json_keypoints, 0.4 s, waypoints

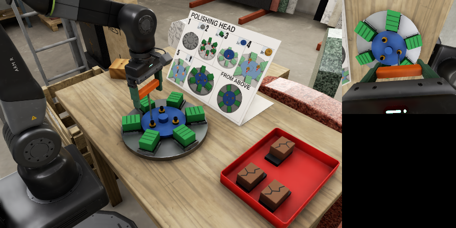R 394 -60 166, -1 -2 -100, -96 -29 1, 95. Base. Camera 67 -642 631, 44 63 -64, 79 -61 -6
{"arm": {"points": [395.6, -58.1, 285.8, 449.6, -43.2, 165.0, 339.3, -77.0, 166.6]}, "base": [0.0, 0.0, 0.000]}

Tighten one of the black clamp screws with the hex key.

{"arm": {"points": [393.7, -58.1, 278.3, 429.6, -21.6, 157.6, 357.9, -98.9, 159.0]}, "base": [0.0, 0.1, 0.000]}
